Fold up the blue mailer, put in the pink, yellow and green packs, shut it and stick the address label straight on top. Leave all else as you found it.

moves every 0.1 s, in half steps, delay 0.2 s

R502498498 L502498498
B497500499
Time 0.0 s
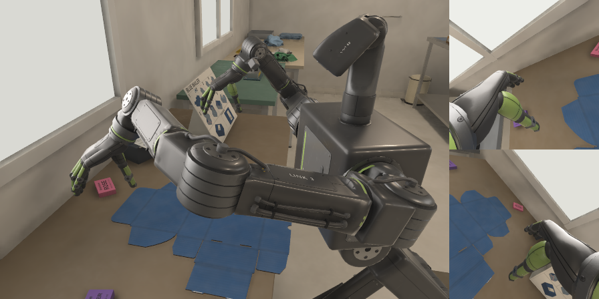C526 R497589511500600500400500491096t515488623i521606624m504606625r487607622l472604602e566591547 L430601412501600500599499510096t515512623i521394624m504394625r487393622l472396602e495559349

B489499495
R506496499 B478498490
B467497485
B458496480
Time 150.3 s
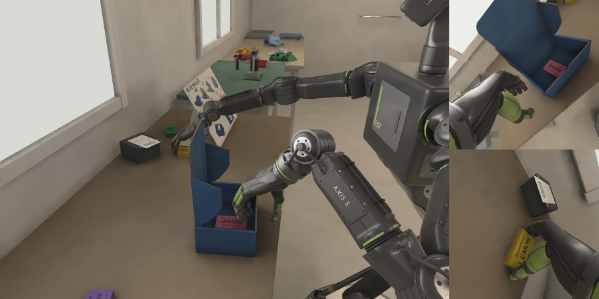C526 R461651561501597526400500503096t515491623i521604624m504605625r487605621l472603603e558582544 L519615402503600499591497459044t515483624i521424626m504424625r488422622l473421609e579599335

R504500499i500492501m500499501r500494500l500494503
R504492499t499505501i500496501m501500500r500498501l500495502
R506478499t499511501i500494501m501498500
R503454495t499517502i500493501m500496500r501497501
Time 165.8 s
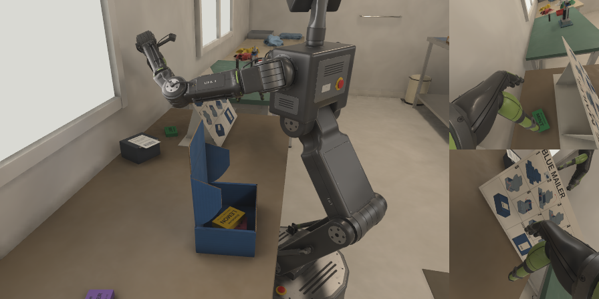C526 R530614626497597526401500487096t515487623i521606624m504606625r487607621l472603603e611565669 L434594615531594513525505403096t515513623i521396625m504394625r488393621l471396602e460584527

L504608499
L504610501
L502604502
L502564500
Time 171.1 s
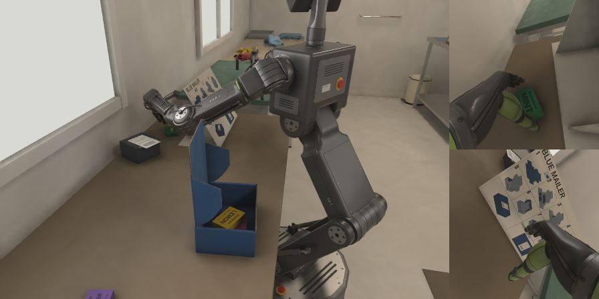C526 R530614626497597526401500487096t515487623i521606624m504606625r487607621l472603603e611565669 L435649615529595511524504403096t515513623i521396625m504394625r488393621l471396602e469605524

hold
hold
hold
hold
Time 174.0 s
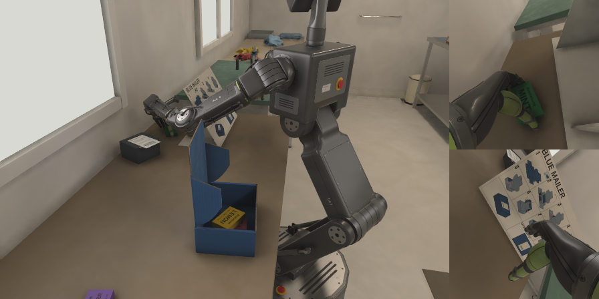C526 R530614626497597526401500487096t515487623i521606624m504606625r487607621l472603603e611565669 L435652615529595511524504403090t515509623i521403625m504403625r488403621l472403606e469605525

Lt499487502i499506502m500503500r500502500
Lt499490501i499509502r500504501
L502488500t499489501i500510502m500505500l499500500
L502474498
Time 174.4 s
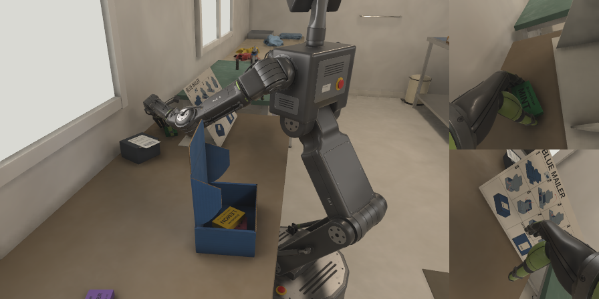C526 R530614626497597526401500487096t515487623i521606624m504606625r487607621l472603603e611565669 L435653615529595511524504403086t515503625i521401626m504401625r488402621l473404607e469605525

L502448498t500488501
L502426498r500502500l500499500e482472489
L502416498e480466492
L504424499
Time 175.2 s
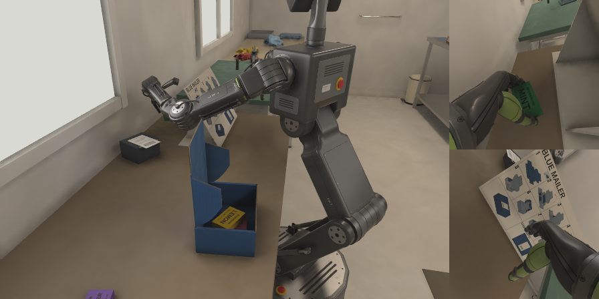C526 R530615626497597526401500487096t515487623i521606624m504606625r487607621l472603603e611565669 L435633615529595511524504403085t515503625i521402626m504403625r488403622l472405607e465598523

hold
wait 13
Lt499489501r500503500
hold
hold
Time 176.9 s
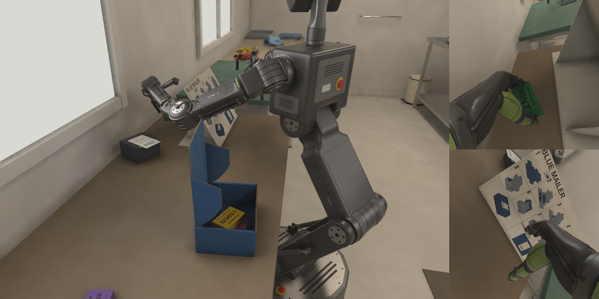C526 R530614626497597526401500487096t515487623i521606624m504606625r487607621l472603603e611565669 L435633615529595511524504403085t515503625i521402626m504403625r488403621l472405607e465598523

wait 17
Lt501489501r500503501
hold
hold
L502466500
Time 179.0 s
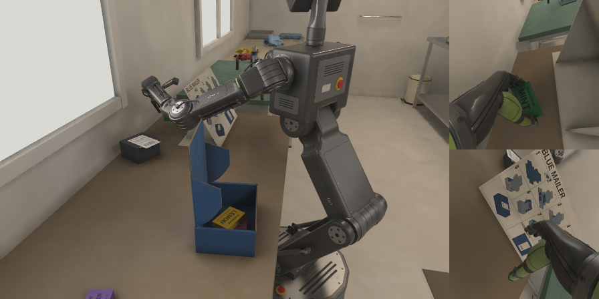C526 R530614626497597526401500487096t515487623i521606624m504606625r487607621l472603603e611565669 L435633615529595511524504403085t515503625i521403626m504403625r487403622l472405607e465598523

L502432498
L502402498505500505500
L504394497510498508500
L501382496512498510500
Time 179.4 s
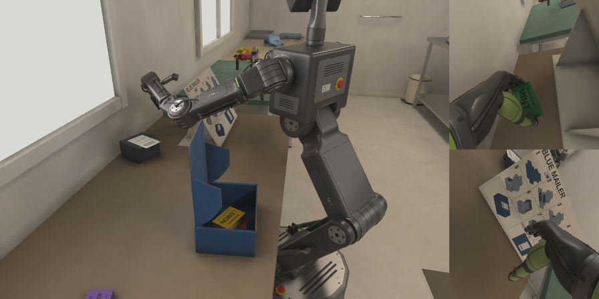C526 R530615626497597526401500487096t515487623i521606624m504606625r487607621l472603603e611565669 L435621615528595513524506403085t515503625i521403627m504403625r487404622l472405607e463594522

L501382496512498508500
L502382498512496510500
L504384497512496510500
L504382497512498510500
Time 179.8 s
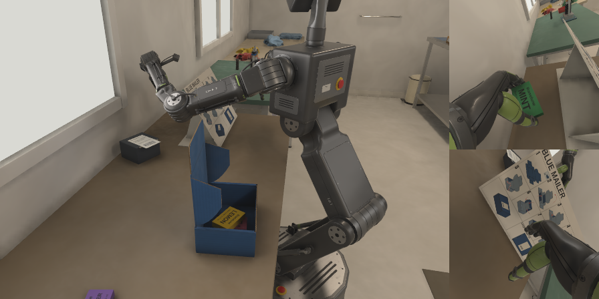C526 R530614626497597526401500487096t515487623i521606624m504606625r487607621l472603603e611565669 L434599614522595521525515404085t515503625i521403627m504403625r487404622l472405607e460587521

L507382497512498510500t499489502r500501500e487450508
L520386496512498510500
L534388496514498512500t499487501i500508501m500504500l500501501
L558402495515496513500
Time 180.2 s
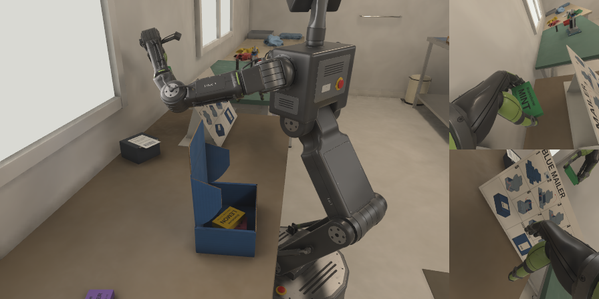C526 R530615626497597526401500487096t515487623i521606624m504606625r487607621l472603603e611565669 L435574614514594530526526407085t515503625i521403627m504403625r487403622l472405607e458577522

L580418495517496513500
L597432496519496513500
L599446498517496513500
L565468498510498508500
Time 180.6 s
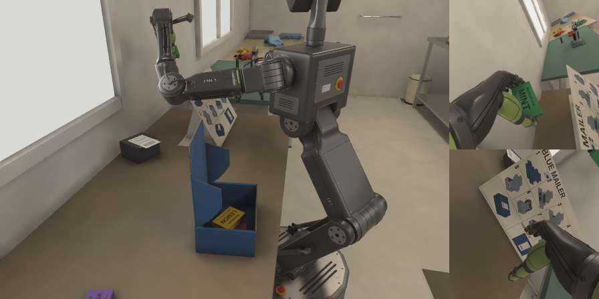C526 R530614626497597526401500487096t515487623i521606624m504606625r487607621l472603603e611565669 L447554614504591541525539411084t515503624i521404626m504403625r487403622l472407608e457573520

L524488499
hold
hold
hold
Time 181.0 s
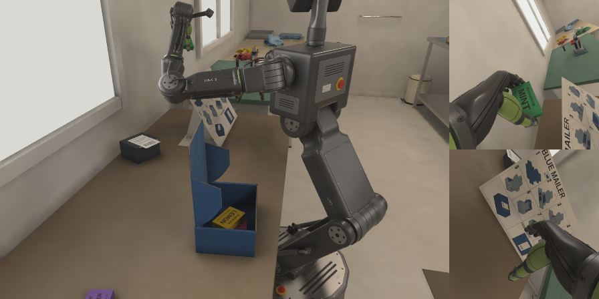C526 R530614626497597526401500487096t515487623i521606624m504606625r487607621l472603603e611565669 L458548614498588547524546414084t515503624i521404626m504403625r487403622l473407608e457573521

hold
hold
hold
hold
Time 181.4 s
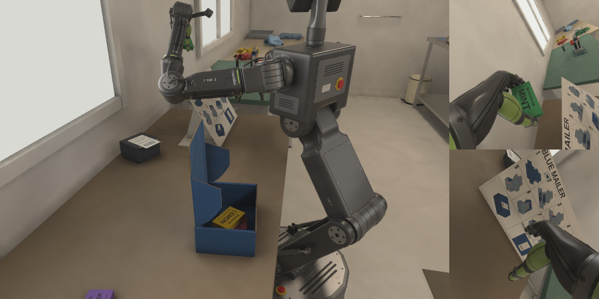C526 R530614626497597526401500487096t515487623i521606624m504606625r487607621l472603603e611565669 L458548614499589547524545414084t515503624i521404626m504403625r487403622l472407608e457573521

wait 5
Lt501487502r501502500
B494497501
B484491503
B473485505
B463479507
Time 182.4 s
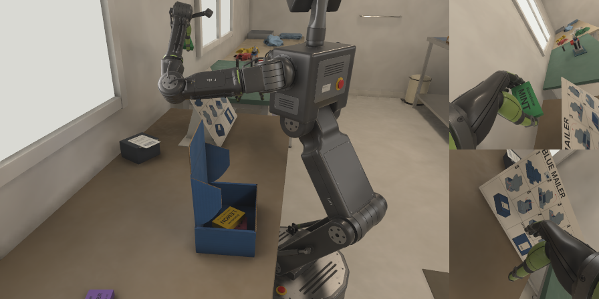C526 R530615625497597525401501487096t515487623i521606624m504606625r487607621l472603603e614565668 L458549614499589546525545414085t515503625i521404626m504404625r488403622l472407608e460573519

B454475509
L508496499500500502500 B448471510
B445469510
B444469510
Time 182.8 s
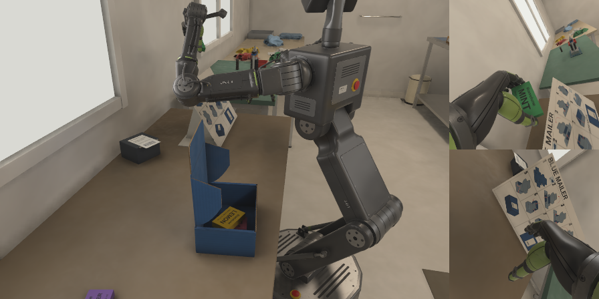C526 R551614616496597526401500484096t515487623i521606624m504606625r487607621l472603603e631565662 L480548602497588547526546415085t515503625i521404626m504404625r488403622l472407608e481573509

B446470510
B450472510
L500498500 B456476509
B463480507
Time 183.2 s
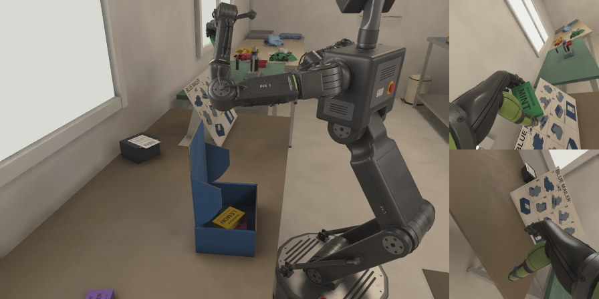C526 R572614607495597526402500481096t515487623i521606624m504606625r487607621l472603603e653565655 L501548592496588547529546416085t515503625i521404626m504404625r488403622l472407608e508573497

B473485505
B484491503
B494498502
B498506506
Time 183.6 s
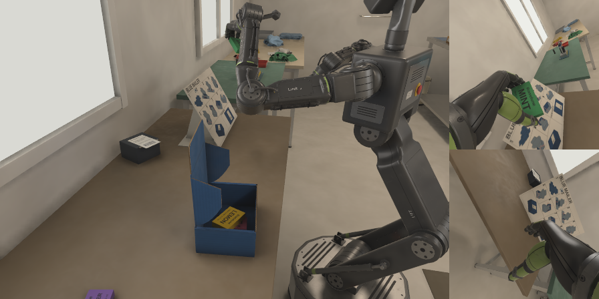C526 R587614601494597525402500480096t515487623i521606624m504606625r487607621l472603603e664565651 L517548584495588547530546416085t515503625i521404626m504404625r488403622l472407608e522573491

B497514513
B493523522
B489531530
B486538538
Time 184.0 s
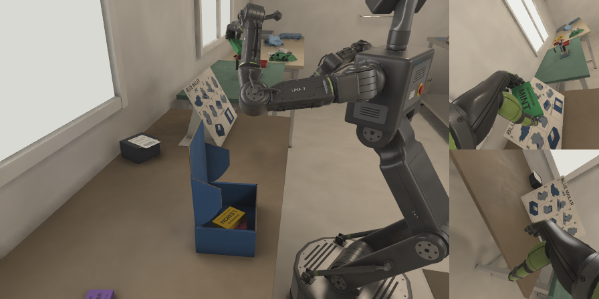C526 R582615598494597525403500477096t515487623i521606624m504606625r487607621l472603603e657565647 L512549579494589546533545417085t515503625i521404626m504404625r488403622l472407608e521573481

B484544544
Lt500487501m500504501r499502500 B481550550
B479554555
B478557558
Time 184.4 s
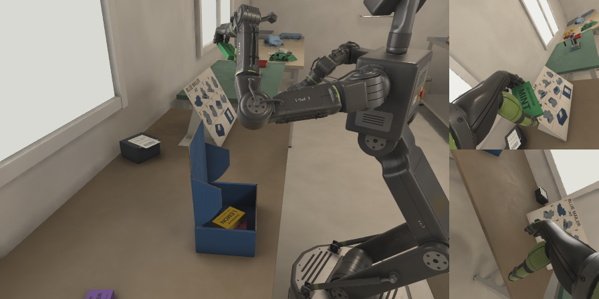C526 R568614571491597524406500465096t515487623i521606624m504606625r487607621l472603603e634565629 L501548544488588545542546422084t515503625i521404626m504404625r488403622l472407608e520573447

B478560561
B477562562
B476562562
B477560560
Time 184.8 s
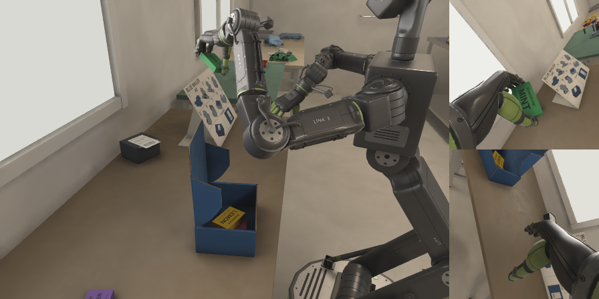C526 R551615532487597522414500449096t515487623i521606624m504606625r487607621l472603603e606565599 L490548493481589542556545430084t515503624i521404626m504404626r487404622l472407608e527573400

Lr500503501 B478557558
B480553554
B482549549
Lt499487501r501501500 B484544544
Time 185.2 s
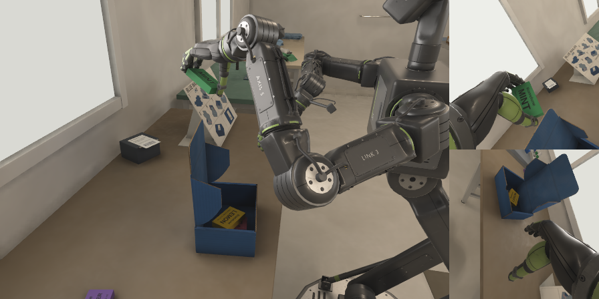C526 R542614488483597520424500435096t515487623i521606624m504606625r487607621l472603603e584565567 L488548439473588539567546442084t515503624i521404626m504404626r487404622l472407608e541573357

B487537537
B490530530
B493521521
B496513513
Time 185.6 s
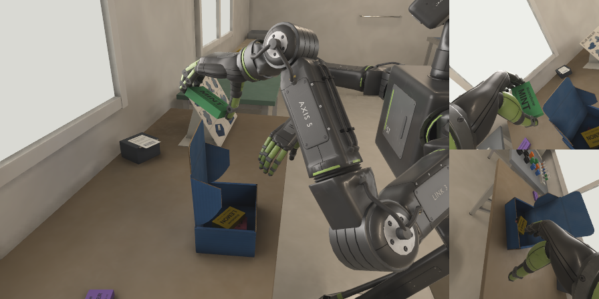C526 R540614455481597518434500425096t515487623i521606624m504606625r487607621l472603603e573565543 L494548400468588535574546451084t515503624i521404626m504404626r488404622l472407608e554573329

hold
hold
hold
hold
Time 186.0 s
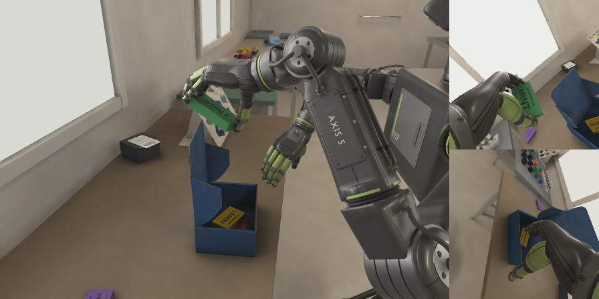C526 R540615451480597517435500424096t515487623i521606624m504606625r487607621l472603603e571565538 L495548394468588534575546453084t515503624i521404626m504404626r488403622l472407608e557573324

hold
hold
hold
hold
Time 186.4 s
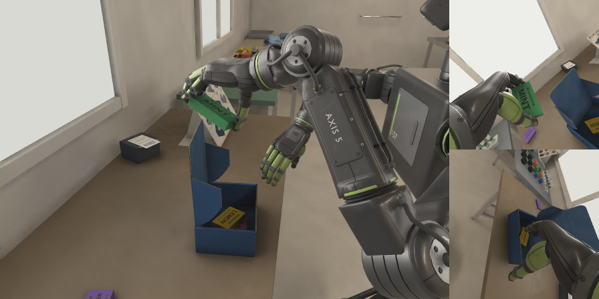C526 R540615451480597517436500424096t515487623i521606624m504606625r487607621l472603603e571565538 L495548394468588534575546453084t515503624i521404626m504404626r488403622l472407608e557573324

hold
hold
hold
Lt501487502r499502500
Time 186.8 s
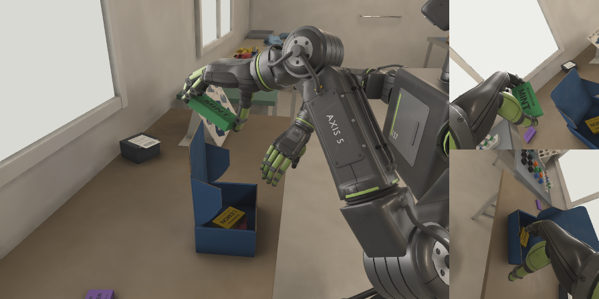C526 R540614451480597517436500424096t515487623i521606624m504606625r487607621l472603603e571565538 L495548394468588534575546453084t515503624i521404626m504404626r488403622l472407608e557573324

hold
hold
hold
hold
hold
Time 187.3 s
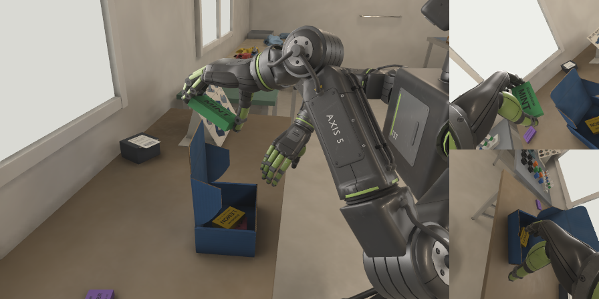C526 R540614451480597517435500424096t515487623i521606624m504606625r487607621l472603603e571565538 L495548394468588534575546453084t516504625i521404626m504404626r487404622l472407608e557573324

hold
hold
hold
hold
hold
Lt499487501i501508501m499503500r501502500
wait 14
Li499507501m501503500
hold
hold
hold
hold
hold
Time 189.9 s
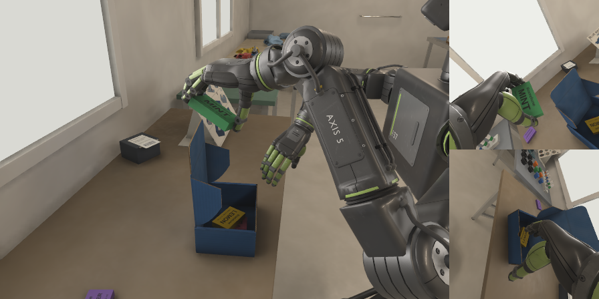C526 R540614451480597517435500424096t515487623i521606624m504606625r487607621l472603603e571565538 L495548394468588534575546453084t515504624i521404626m504404626r488404622l472407608e557573324

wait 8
R490474524491510504500 L529536515503490493500
R479448549481522510500 L554574528504478487500
R475436560478528512500 L566590534503474485500
R477438559478526510500 L566588534503474485500
R474440558478526510500 L564588535505474483500t501486501r499502501
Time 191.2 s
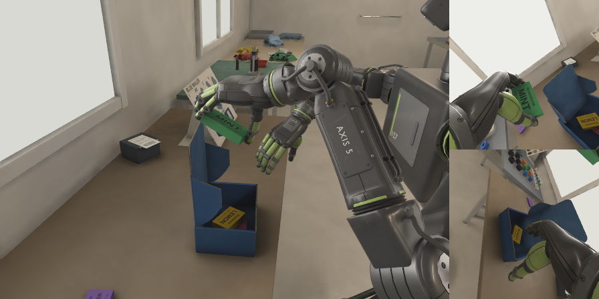C526 R536606458476597509426488433096t515487623i521606624m504606625r487607621l472603603e580564546 L504561398470590532584541464084t515504624i521404626m504404626r488404622l472407608e561578321

R472440556479526510500 L559588534505474483500
R472440556479526510500 L554588537505474483500
R474440556478526512500 L547590542505472483500
R474442556478528512500 L526588554505472483500i500508501r500501500
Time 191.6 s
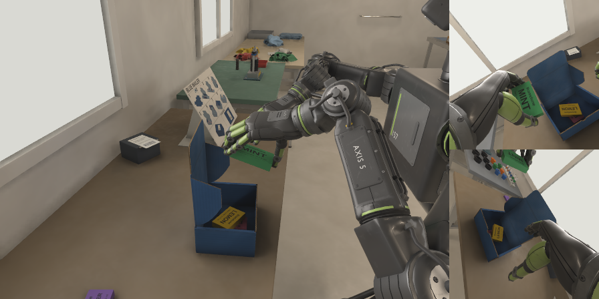C526 R530593471470595498417473452096t515487623i521606624m504606625r487607621l472603603e593562555 L517581406475592530594531483084t516503624i521404626m504404626r487404622l472407608e561586324

R475446552481526510500 L506586566505470483500
R486466531489514506500 L491584571505470481500
R496486511496504503500 L485584572505470481500
L483582570505470483500
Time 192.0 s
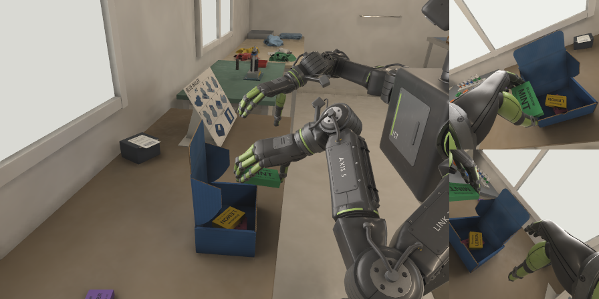C526 R525582481462592491413461471096t515487623i521606624m504606625r487607621l472603603e601561558 L519601420481594528598518505084t516503624i521404626m504404626r487404622l472407608e555597340

L478582569505472485500e493538581
R503498495500500500500 L459576561504480489500e496526564
Re500494500 L440572550503488493500t499487502e499518547
L437578534e505520528
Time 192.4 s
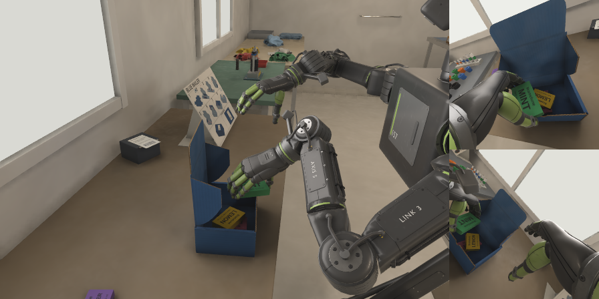C526 R525582481462592491413461471096t515487623i521606624m504606625r487607621l472603603e602561558 L513619434487595528597506525084t516503624i521404626m504404626r487404622l472407608e553606357

L446584518502498500500e512520512
L467576506
R504498497 L486558499
L497542496
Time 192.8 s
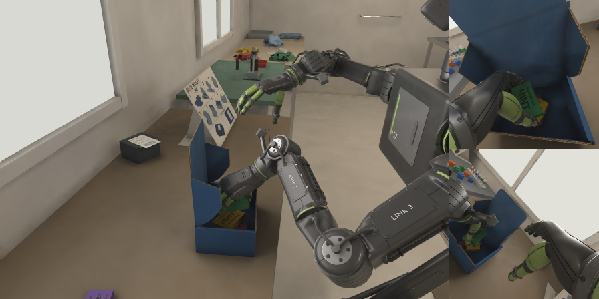C526 R525582481462592491413461471096t515487623i521606624m504606625r487607621l472603603e602560558 L502638440488595528596504528084t515504625i521404626m504404626r487404622l472407608e555610362

L499526496
L502514498
hold
hold
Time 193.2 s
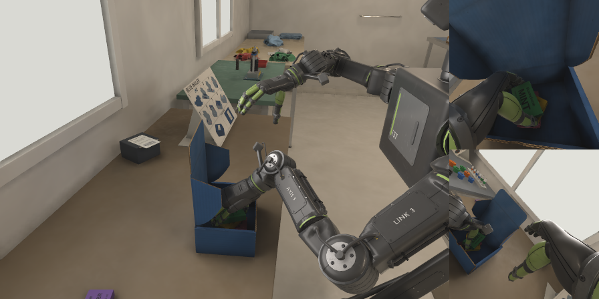C526 R525582481462592491413461471096t515487623i521606624m504606625r487607621l472603603e602560558 L502643440487595528596505528084t515504625i521404626m504404626r487403622l472407608e557612361

hold
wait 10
R468490471496504503500t500517502i500483502m500488500r500487500l500472507 Lt500493501i500504501m500501500r501501500l500499500
R435482445493510503500 Lt501500500i500501500m500501500r500500501l500499500
R420478432491512504500t499514501i500486501m500488500r500488500 L499500496t500502500i500498500m500498500r500498500l500498499
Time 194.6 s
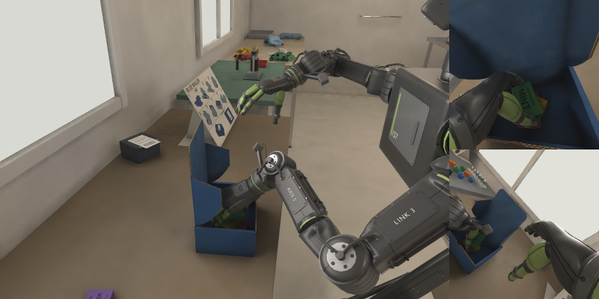C526 R522581479461592490413460472096t516491624i521601625m504603625r487603622l472596606e598560557 L502643440487595528596505528085t515504625i521404626m504403626r487403622l472407608e557612361

R420478432491512506500t499509500i500490500m500488500r500488500l501495500 L499496496t500504500i500497500m500496500r500496500l500497499
R425478435491512506500t500509499i500490499m500488500r500488500l500499500 L502480498t499506499i500495499m500491500r500492500l499490495
R425476435491512506500t500510500i500490500m500488500r500488500e422492431 L506460499t499507498i500494498r500493499l500490495
R425476437491512506500t500510500i500490500m500488500r500488500e429488428 L508434499t500504499r500495499l500493496
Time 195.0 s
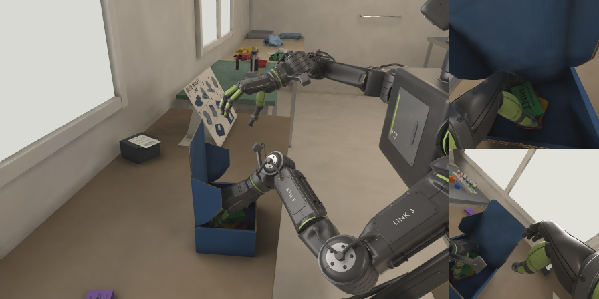C526 R502577463458590487412456484057t515511625i521581625m504584625r487584621l472575609e577560544 L501641440487595529596504528096t515510624i521399626m504397626r487396622l472402606e557612361

R425476435491510506500t500509500i500495500m500490500r500495500 L515418495l499495497
R423476435491510508500t500503500i500496500m500495500r500495500 L531412490e479468498
R430480440491510506500i500499500m500499500r500497500 L548424485t500499500l499496498
R458486461495508505500t500504499i500496499m500499499 L565438476
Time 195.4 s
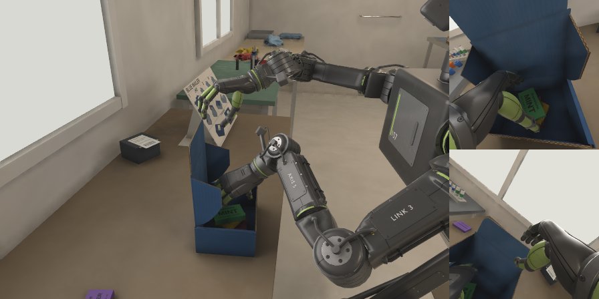C526 R487573451454587485412452493040t515519625i521574625m504574625r487576622l472575610e563558528 L505626439487595529596505528096t515513623i522395624m504394626r487394622l473399604e553607362

R487492486t500501500i500499500m500499500 L573456466500504500500
Rt500505499i500497500m500498500 L545488437504516497500i500499500
Rt500499500i500501500m500501500 L509516407509530494500e555498361
Rt500501500m500499500 L491530388513538493500e579484335
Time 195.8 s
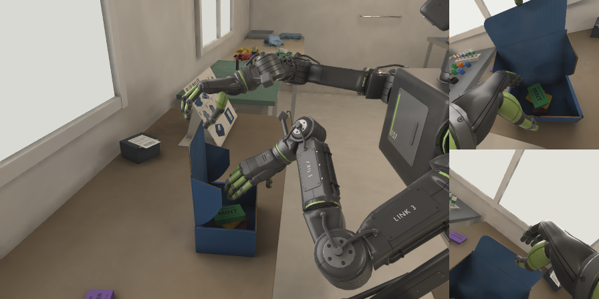C526 R481571446452586485413451498036t515521624i521571625m504572625r487573622l472575610e559558522 L517617431489595530597504523096t515512623i522394624m504394626r487393622l472395602e555607353

Rt500499500m500500501 L485532389513542493500
Rm500499500 L476534397515546493500
L465534411515548493500
L445536437517548495500
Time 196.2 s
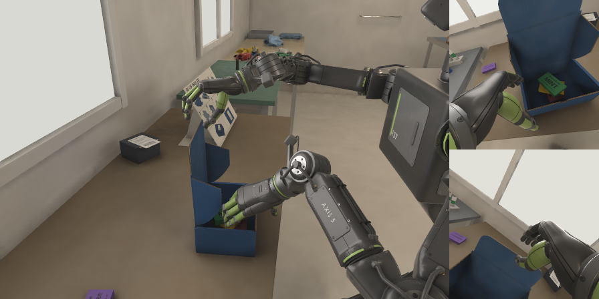C526 R481571446451586485413451497036t515521624i521572625m504572626r487573622l472575610e560559522 L514625408505591540600498492096t515512623i522394624m504394626r487393622l472395602e572601322

L430538464517548495500
Rm500501500 L420536489515546495500
L421532505515542495500
L431528513514538497500
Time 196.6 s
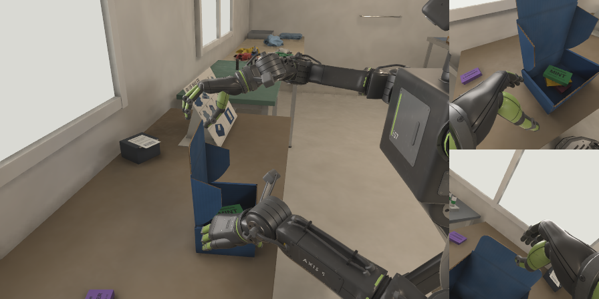C526 R481571446451586485413451497036t515521624i521572625m504572625r487573622l472575610e560559522 L500633399525585546591497458096t515512623i522394624m504394626r487393622l472395602e571598321

L445522512510530498500
L453518511506526499500
L455518511506524499500
L465514511506518499500
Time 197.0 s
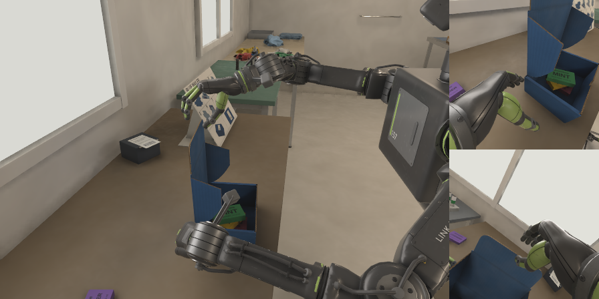C526 R481571446451586485413451497036t515521624i521572625m504573625r487573622l472575610e560558522 L487638401538580546578499437096t515512623i522394624m504394626r487393622l472395602e558600338

L483508505502510500500
hold
hold
hold
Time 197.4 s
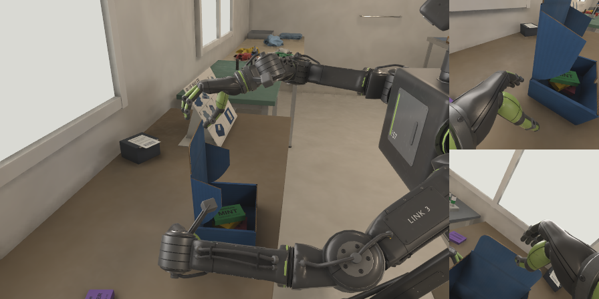C526 R481571446451586485413451497036t515521624i521572625m504573625r487573622l472575610e560558522 L483640402543579544571500430096t515512623i522394624m504394626r487393622l472395602e551597349

hold
hold
R501500504
R503498504 L504498501
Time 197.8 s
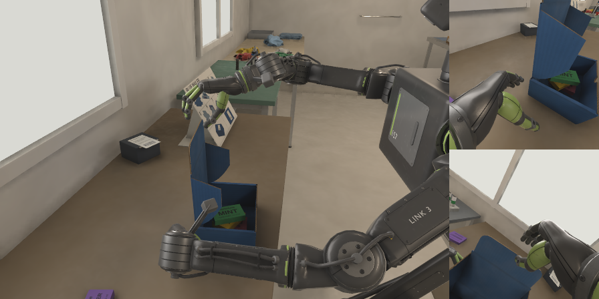C526 R481571446451586485413450497036t515521624i521572625m504573625r487573622l472575610e560558522 L483641402543579544572500430096t515512623i522394624m504394626r487393622l472395602e551597348

L504498501
hold
R502498502
hold
hold
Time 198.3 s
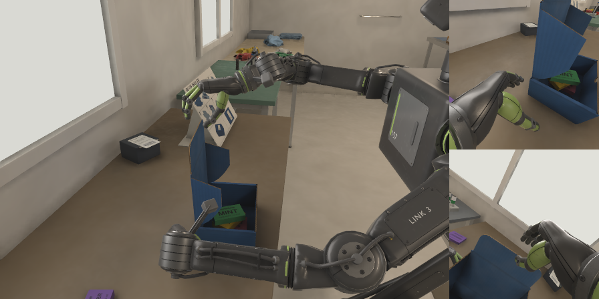C526 R481571447451586485413451497036t515521624i521572625m504573625r487573622l472575610e560558523 L483641402543579544572500430096t515512623i522394624m504394626r487393622l472395602e551598348

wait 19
R504522501t500504500i500496500m500495500r500495500l500496500 L507498525
R504544501 L511498549
R504552501t500504500i500496500m500495500r500495500l500496500 L515498560
R504544501t500504500i500496500m500495500r500495500l500495500 L517496556
R504526501i500496500m500495500r500495500l500495500 L518496539
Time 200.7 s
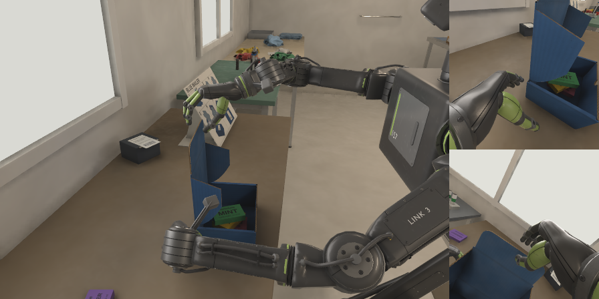C526 R481577447451586485413451497029t515525624i521569625m504568625r487569622l472572610e560563523 L484641409543579544572500430096t515512623i522394624m504394626r487393622l472395602e552599350

Rt500503500i500496500m500495500r500495500l500494500 L517496523
Rt500504500i500496500m500495500r500495500l500494500 L516498509
Ri500496500m500495500r500495500l500494500 L514498501
Rt500504500i500496500m500495500r500495500l500494500 L512498500
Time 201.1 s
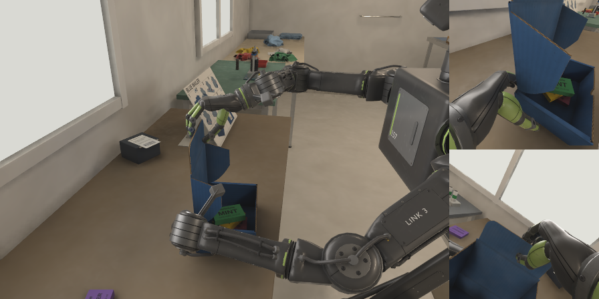C526 R482583447451586485413450497019t515529624i521563625m504562625r487562622l472564610e560566523 L487641416543579544572500430096t515512623i522394624m504394626r487393622l472395602e553602350

Rt500504500i500496500m500495500r500495500l500494500 L510498498
Rt500504500i500496500m500495500r500495500l500494500 L508498499
R506498499499500504500t500504500i500496500m500495500r500495500l500495499e503494506
R528504495503500528500t500504500i500496500m500495500r500496500e509510515 Li499501500
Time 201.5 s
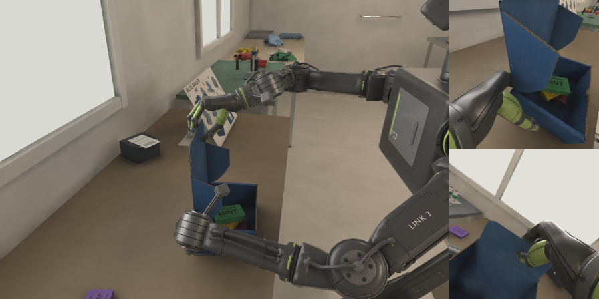C526 R482582447451586485413451497008t515534624i521558625m504555625r487555622l472556610e560566523 L489641416543579544572500430096t515512623i522393624m504394626r487393622l472395602e554602348

R553510490508500553500t500504500i500495500r500497500e514542518
R565522488508500566500t500504499i500498499m500500499r500497500l500498500e514572510
R565528488509500568500t501511496i500492496m500498498e514580501
R559538489510502563500t502519492i499487494m500496497e515582493
